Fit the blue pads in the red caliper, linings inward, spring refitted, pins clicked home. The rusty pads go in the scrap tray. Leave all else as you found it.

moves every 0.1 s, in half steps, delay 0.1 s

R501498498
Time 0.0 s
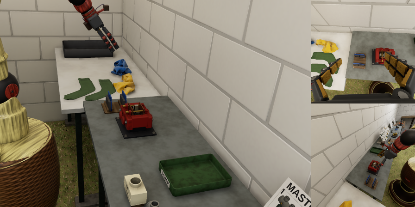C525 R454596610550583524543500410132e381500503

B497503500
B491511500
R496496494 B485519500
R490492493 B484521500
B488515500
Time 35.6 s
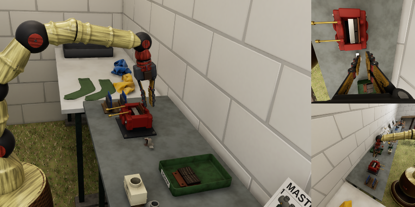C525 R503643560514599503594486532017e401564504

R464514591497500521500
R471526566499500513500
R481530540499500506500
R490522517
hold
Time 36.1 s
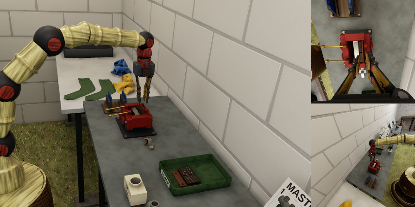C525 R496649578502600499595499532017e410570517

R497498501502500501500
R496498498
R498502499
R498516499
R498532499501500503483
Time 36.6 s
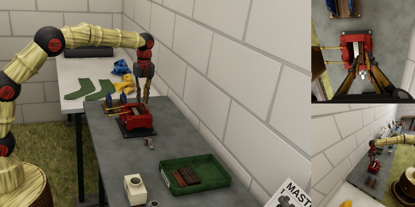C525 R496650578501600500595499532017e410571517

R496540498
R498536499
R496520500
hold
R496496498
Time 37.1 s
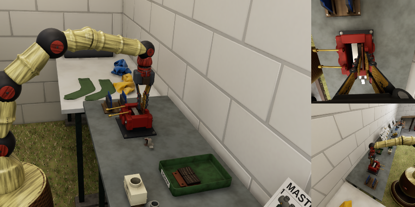C525 R496659578500600500595500532005e412572517

hold
hold
R499474497
R498452499
R498420499
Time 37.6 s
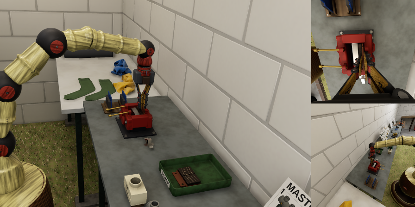C525 R496655578500600500595500532004e411572517

R497404496
R508404484503500495500
R521422464502500490500
R543456432505500485500
R560486409508500479500
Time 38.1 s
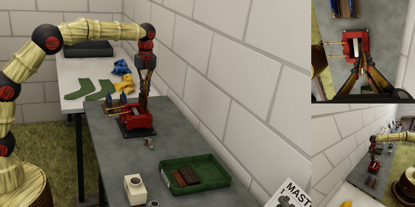C525 R501637571506600502594494532004e409567512

R569506395509500476500
R570508393508500473500
R569508395508500473500
R567508394506500472500
R570508393507500470500
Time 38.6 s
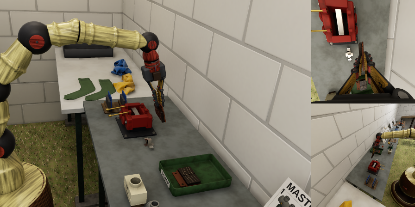C525 R519640545527596510590471531004e403564499

R570508393510500469500
R570508393510500469500
R570508393510500469500
R570508393509500467500
R570510393510500465500
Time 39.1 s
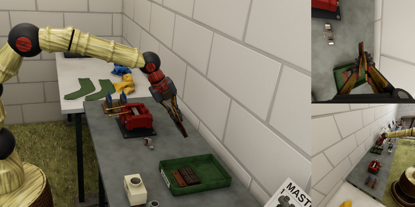C525 R537644519551584519579446528004e400564489

R567512394512502466500
R566520396511502468500
R559536406508502473500
R550554422506502478500
R538570438504502486500
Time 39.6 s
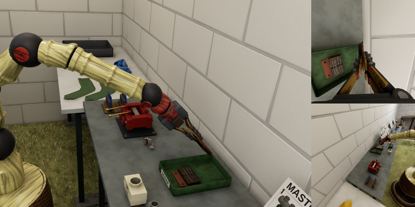C525 R554653495569568526564426522004e406572482

R527574451502500492500
R518562466
R509546480500502496500
R502534490
R497530496501500498514
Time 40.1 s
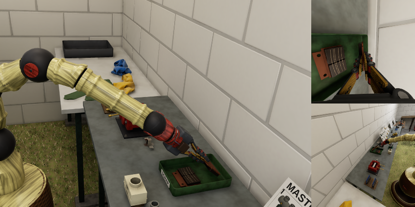C525 R559668487572565526561424522004e413581479

R498516499
hold
R496496498
hold
hold
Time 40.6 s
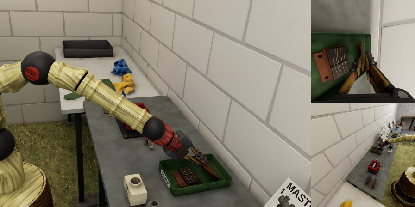C525 R558671487572564526561424522020e414582479

hold
hold
hold
R478478494
R461456488500500500497e463480503
R455426497498500504500
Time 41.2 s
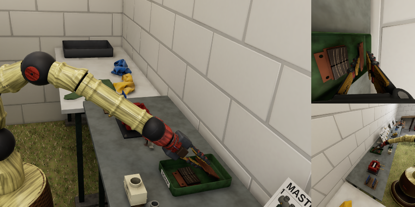C525 R556669487572564526561424522020e409581479

R460412514496500509500
R458412542495500515500
R447426566493502519500
R433452586492502521500
R424478597493500519500
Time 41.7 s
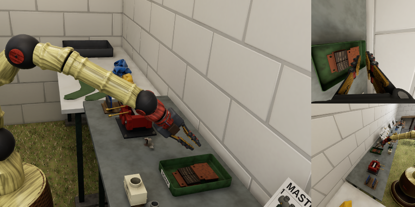C525 R545650496566572523568430524017e398567484

R419496601493500519500
R419498601495500520500
R421496602495500520500
R421496602495500520500
R419496603493500519500
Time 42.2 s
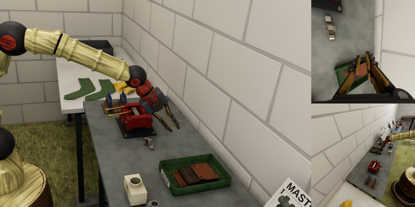C525 R526649522554582519578443527017e389561489

R419496603493498519500
R419496603495498520500
R419498601495500520500
R421498602495500520500
R419496603495500520500
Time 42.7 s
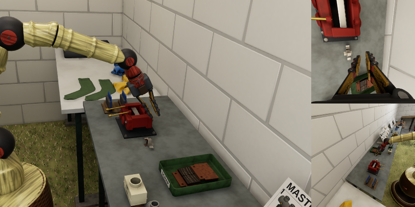C525 R506649548541590513585457530017e386560495

R420496604495500520500
R419496603493500519500
R419496603493500519500
R419496601496500518500
R419496601496500518500
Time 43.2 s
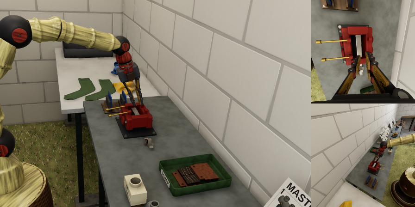C525 R486648574527596508591472531017e389561504

R419496601495500520500
R419496603495500520500
R420498604495500520500
R419498603495500520500
R422500600496500518500
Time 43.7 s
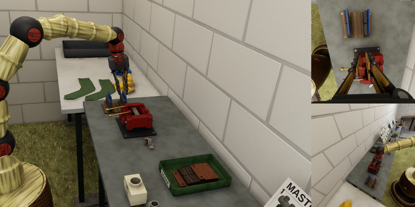C525 R467648601511599503594488532017e393565520

R430510589497500516500
R442524572499500513500
R458536551498500508500
R471540533500500504500
R483526517
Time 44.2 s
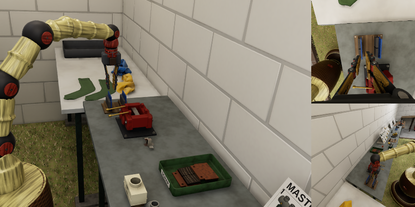C525 R452654620501600499595499532017e396570532

R494508504
hold
hold
hold
hold
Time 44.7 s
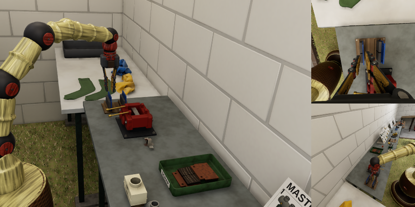C525 R451656621501600500595499532017e396571532

R500498500
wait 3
R499516497
R499536497500500500483
R499546497
R501540498
